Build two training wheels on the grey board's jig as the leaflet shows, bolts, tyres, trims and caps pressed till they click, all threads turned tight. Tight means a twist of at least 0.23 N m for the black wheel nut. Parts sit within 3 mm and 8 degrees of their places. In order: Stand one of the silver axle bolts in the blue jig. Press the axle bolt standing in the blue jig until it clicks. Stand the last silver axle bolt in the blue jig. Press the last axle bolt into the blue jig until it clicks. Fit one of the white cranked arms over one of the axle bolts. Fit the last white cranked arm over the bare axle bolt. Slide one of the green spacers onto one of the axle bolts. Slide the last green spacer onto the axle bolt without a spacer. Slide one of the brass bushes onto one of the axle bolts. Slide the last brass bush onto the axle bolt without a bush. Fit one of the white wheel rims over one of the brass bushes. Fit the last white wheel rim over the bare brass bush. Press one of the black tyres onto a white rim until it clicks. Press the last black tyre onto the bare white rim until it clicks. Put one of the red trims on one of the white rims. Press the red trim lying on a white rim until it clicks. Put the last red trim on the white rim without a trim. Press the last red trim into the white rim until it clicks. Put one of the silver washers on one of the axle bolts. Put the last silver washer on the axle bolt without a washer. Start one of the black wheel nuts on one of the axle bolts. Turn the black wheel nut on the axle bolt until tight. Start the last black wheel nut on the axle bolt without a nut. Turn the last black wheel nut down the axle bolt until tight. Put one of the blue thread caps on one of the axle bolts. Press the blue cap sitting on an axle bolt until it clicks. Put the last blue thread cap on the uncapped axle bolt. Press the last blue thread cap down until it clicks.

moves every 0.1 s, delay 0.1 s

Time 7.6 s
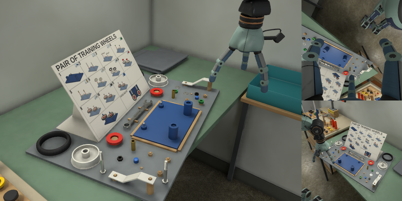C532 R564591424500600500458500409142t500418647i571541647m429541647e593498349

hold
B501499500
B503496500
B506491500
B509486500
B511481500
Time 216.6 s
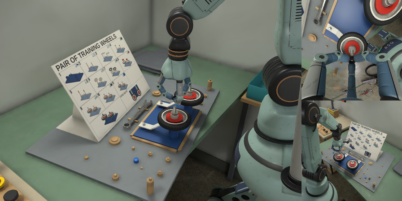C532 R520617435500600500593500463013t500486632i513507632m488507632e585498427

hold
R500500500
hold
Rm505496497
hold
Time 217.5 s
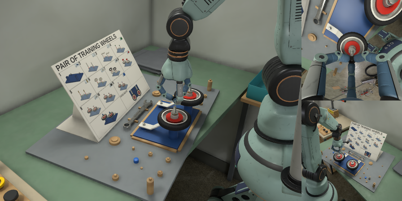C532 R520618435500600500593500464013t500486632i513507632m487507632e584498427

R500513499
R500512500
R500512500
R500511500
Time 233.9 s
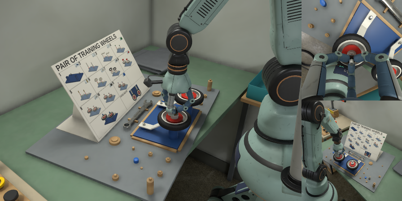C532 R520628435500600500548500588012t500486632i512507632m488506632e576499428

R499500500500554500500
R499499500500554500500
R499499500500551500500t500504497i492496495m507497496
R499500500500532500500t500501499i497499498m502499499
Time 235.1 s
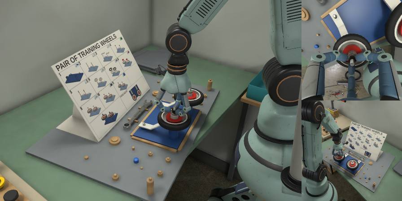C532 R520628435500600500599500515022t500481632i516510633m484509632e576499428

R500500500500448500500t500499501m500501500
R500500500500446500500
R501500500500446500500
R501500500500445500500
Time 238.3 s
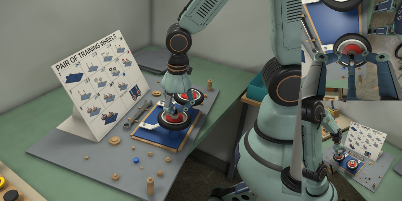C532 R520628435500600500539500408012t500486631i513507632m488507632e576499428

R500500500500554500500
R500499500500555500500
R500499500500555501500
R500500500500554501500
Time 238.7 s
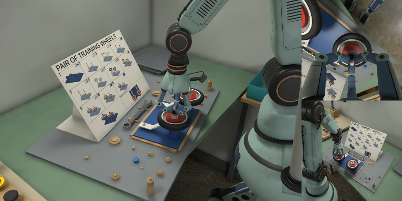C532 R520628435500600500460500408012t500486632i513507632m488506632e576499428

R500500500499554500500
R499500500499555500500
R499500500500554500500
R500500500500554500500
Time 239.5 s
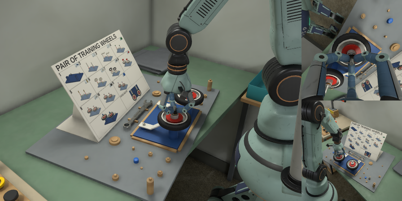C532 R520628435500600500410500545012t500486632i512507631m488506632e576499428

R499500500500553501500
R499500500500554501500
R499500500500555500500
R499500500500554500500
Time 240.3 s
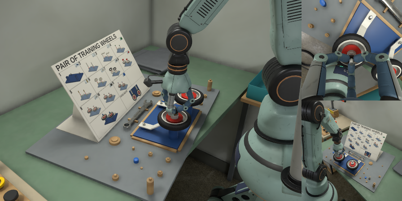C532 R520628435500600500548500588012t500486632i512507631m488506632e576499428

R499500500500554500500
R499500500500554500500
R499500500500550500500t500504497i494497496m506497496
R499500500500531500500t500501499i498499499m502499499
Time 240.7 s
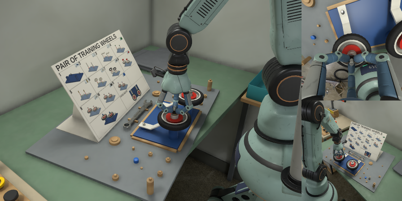C532 R520628435500600500597500526012t500486632i512507631m488506632e576499428

Rt500499500i501500500m499500500
Rt500496500i503501500m497501500
Rt500495501i504502500m497502500
Rm497501500
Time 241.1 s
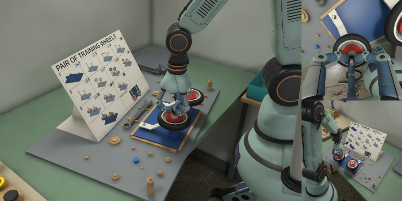C532 R520628435500600500600500508016t500484632i514508631m486507632e576499428

Rm498501500
Rt500497500i503502500m496502500
Rt500497500i503502501
Rm498502500
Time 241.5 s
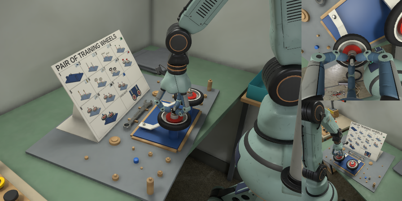C532 R520628435500600500600500508024t500480632i517510632m483509632e576499428

hold
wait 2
R500500500500478500500
R500500500500455500500
R500500500500446500500
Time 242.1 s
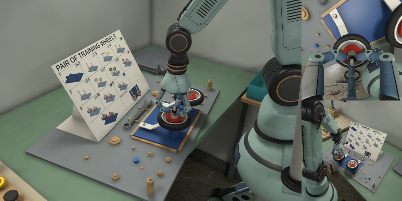C532 R520628435500600500598500520027t500479632i519511632m481511632e576499428

R500500500500447500500
R500500500500446500500
R500500500500446500500
R500500500500447500500
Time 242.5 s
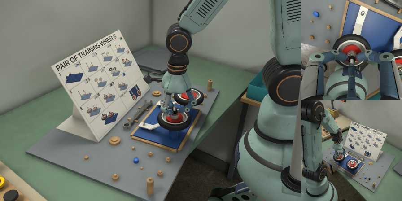C532 R520628435500600500553500585027t500479632i519511632m481511632e576499428

R500500500500447500500
R500500500500446500500
R500500500500446500500
R500500500500445500500
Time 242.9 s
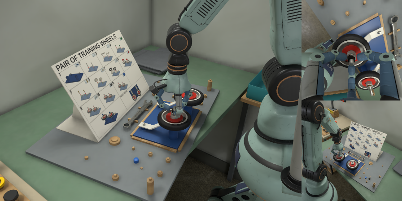C532 R520628435500600500476500597027t500479632i519511633m481511632e576499428

R500500500500446500500
R500500500500447499500
R500500500501447499500
R500500500500446500500
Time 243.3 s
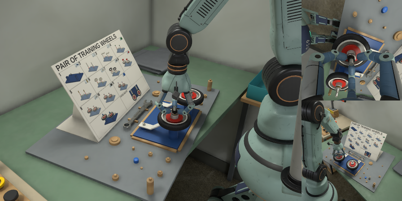C532 R520628435500600500413500550027t500479632i519511633m481511632e576499428

R500500500500445500500
R500500501500446500500
R500500500500447500500
R500500500500446500500
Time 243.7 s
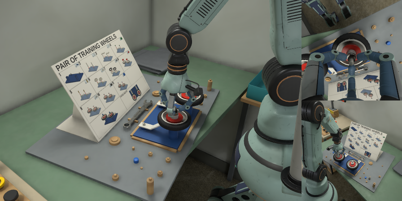C532 R520628435500600500404500471027t500479632i519511633m481511632e576499428

R500500500500445500500
R500500500501447500500
R500500500501446500500
R500500500500447500500
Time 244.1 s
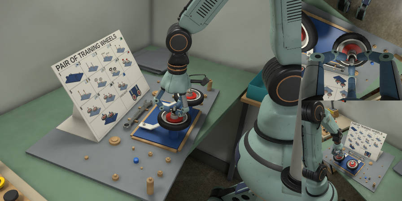C532 R520628435500600500454500411027t500479632i519511633m481511632e576499428

R500500500500447500500t500506500i496497500m504498500
R500500500500447500500
R500500500500449500500i496497500m504498500
R500500500500469500500t500503500i496498500m504498500
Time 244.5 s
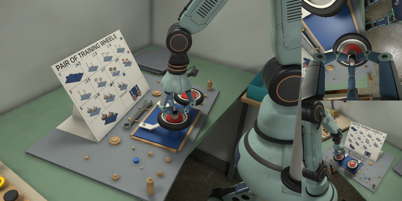C532 R520628435500600500532500405021t500483632i516509633m484509632e576499428

R500500500501488500500t500503500i496498500m504498500
Rt500503500i498499500m504498500
R500500500500500500500t500499500i500500499m502499500
Rt500507495i489494491m510494492
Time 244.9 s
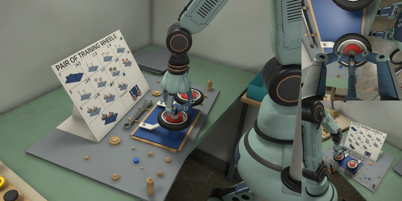C532 R520628435500600501558501418014t500486633i513508633m487507633e576499428

R500501500t500513490i481489484m517490484
Rt500513491m517490485
Rt500513491i481489485m518490485
R500501500500513500500t500514490i481489484m518489483
R500501500500534500500i480488484m519489483
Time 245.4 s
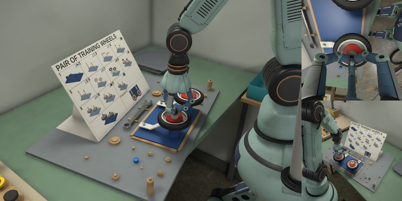C532 R520628435500600500558500418012t500487632i513507632m488507632e576499428

R500501500500550500500i479488483m520489482
R500501500500555500500t500515489i479488482m520488481
R500501500499556500500i478487481m521488480
R500501500499556500500t500516488
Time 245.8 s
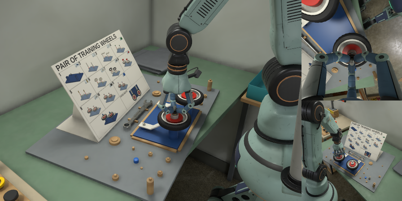C532 R520628435500600501498501400012t500487632i512507632m488507632e576499428

R500501500500556500500i478487480m522488479
R500501500500557500500t500517487i477486479m522487478
R500501500500556500500
R500501500500556500500t500518486i476486477m523487476
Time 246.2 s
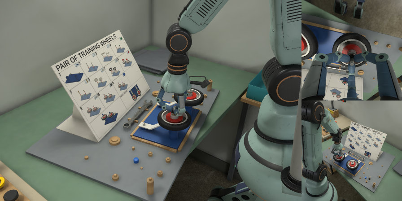C532 R520628435500600500425500434012t500487632i512507632m488507632e576499428

R499501500500555501500
R499501500500555501500t500519485i475485476m524486475
R499501500500556500500
R499501500500556500500t500519484i474485474m525486473
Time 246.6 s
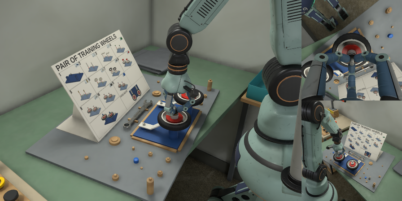C532 R520628435500600500401500511012t500487632i512507632m488507632e576499428

R499501500500555500500
R499501500500554501500
R499501500500555501500
R499501500500556500500
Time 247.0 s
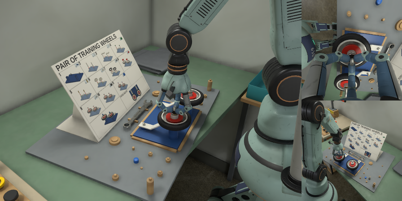C532 R520628435500600500440500580012t500487632i512507632m488507632e576499428

R499501500500555500500
R499501500500555500500
R499501501500551500500
R499501501500543500500
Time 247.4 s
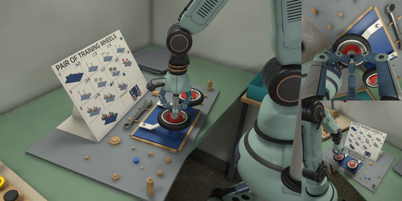C532 R520628434500600500519500598012t500487632i512507632m488507632e576499428

R499501501500537500500
R499501501500535500500
R499501501500530500500i475485475
R499501501500521500500
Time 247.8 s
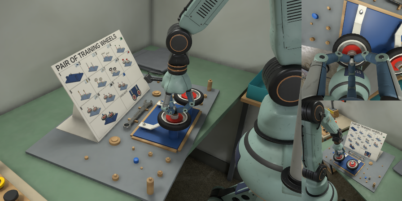C532 R520628434500600500570500571012t500487632i513507632m488507632e576499428

R499501501500516500500
R499501501500514500500
R499501501500514500500
R499501501500514500500
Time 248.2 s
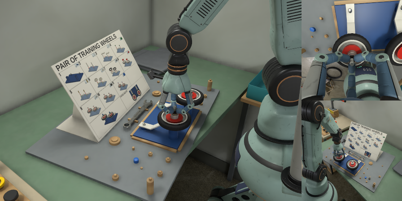C532 R520628434500600500587500550012t500487632i513507632m488507632e576499428

R499501501500513500500
R499501501500514500500
R499501501500514500500
R499501501500514500500
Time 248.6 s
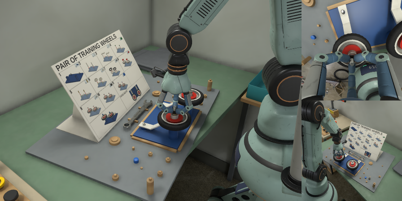C532 R520628434500600500595500532012t500487632i513507632m489507632e576499428

R499501501500514500500
R500501501500514500500
R500501501499511500500
R500501501499506500500
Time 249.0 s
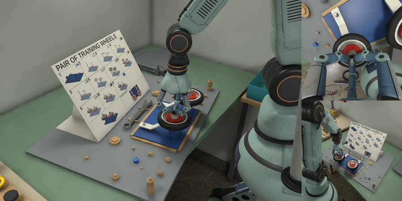C532 R520628434500600501599500513013t500486632i514507632m489508632e576499428

hold
hold
Rt500515488i477489482m519486480
Rt500506496i491496495m508495494
Rt500499500i501500500m499500500
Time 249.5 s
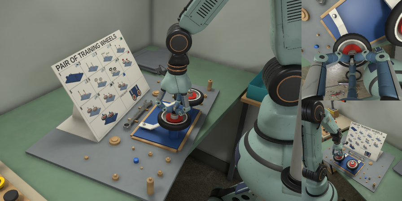C532 R520628434500600500600500509013t500486632i515506633m489508632e576499428

Rt500497500i502502500m497502500
Rt500494500i505503500m495503500
R500501501t500491500i506505500m492504500
Rt500494500i503503500m493502500
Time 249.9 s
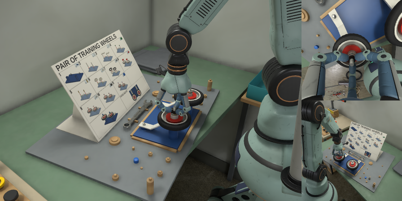C532 R520628435500600500600500508021t500482632i517508632m486510632e576499428

Rt500498500i501502500m496500500
hold
hold
R500491500
R500482500t500499500i501501500m499500500
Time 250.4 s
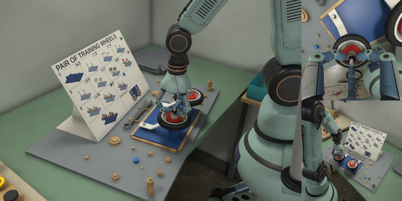C532 R520628435500600500600500508029t500478632i519511632m481511632e576499428

R501476501500499500500
R502476504500495500500
R505485514500484500500
R510495525500473500500
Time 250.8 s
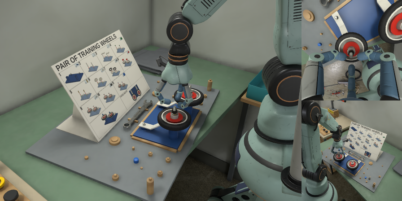C532 R520619435500600500599500511030t500477632i520511632m480511632e584498427

R513500531500466500500
R514501534501462500500
R515502536501460500500
R515502535501460500500
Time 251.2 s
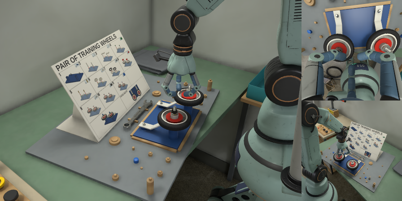C532 R525618448500600500583501555030t500477632i520511633m480511632e586497426

R515502535501460500500
R515502535501460499500
R515502535501460499500
R515502536501460500500
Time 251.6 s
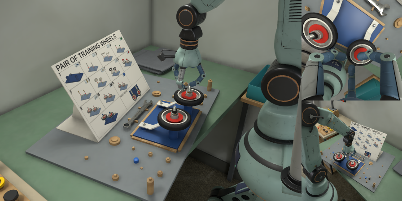C532 R532619463500600499539501592030t500477632i520511633m480511632e584498426

R514502535501461500500
R514502534501461499500
R515502535501460499500
R515502535501460500500
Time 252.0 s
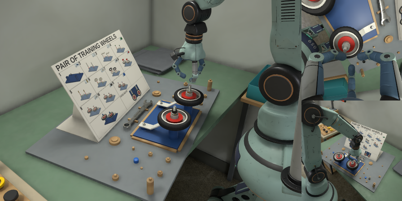C532 R538620478500600499481501598030t500477632i520511633m480511632e580499430

R515502535501460500500
R515502535501460499500
R515502535501460499500
R515502535501460500500
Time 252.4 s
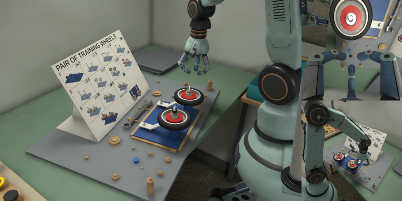C532 R544621494500600499429500571030t500477632i520511633m480511632e577500437

R515506534501461500500
R513513532501463499500
R510528525501472499500
R506541514501483500500
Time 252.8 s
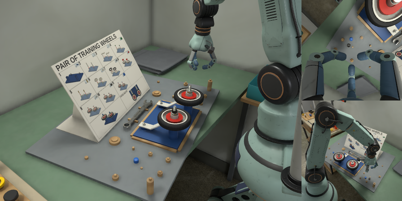C532 R550624509500600500402500520030t500477632i520511633m480511632e574504448

R503544506501492500500
R501538502
R500528499
R500517499
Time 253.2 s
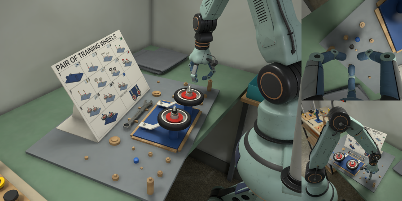C532 R552641513500600500400500505030t500477632i520511633m480511632e569511461

R500508499
hold
hold
hold
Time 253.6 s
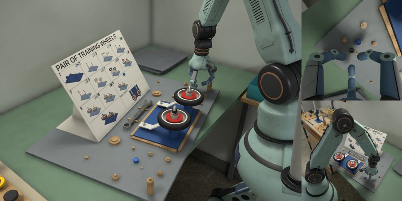C532 R552646512500600500400500505030t500477632i520511633m480511632e568512464

hold
R500507501500501500500t500501500i498499499m502499499
R500516501500502500500t500503499i495498498m505498498
R500523501500503500500t500501500i499499500m501500500
R500525500500504500500t500503499i497498499m503498499
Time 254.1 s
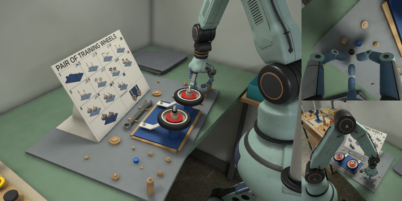C532 R552650513500600500400500507026t500479632i518510631m482510631e567514466

R500521500t500500501i500500501m500500501
R500515500t500502499i497498499m503498499
R500508500t500500501i499500500m501500500
Ri501501501m499500501
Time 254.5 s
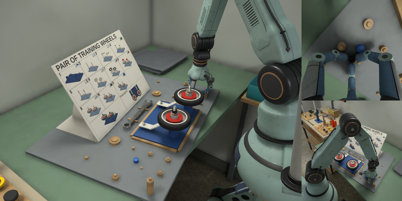C532 R552658513500600500400500510022t500480632i516509631m484509631e564519472

hold
Rt500505500i497498501m503498501
hold
Rt500505500i496497500m504498500
Rt500504500i496497500m505498500
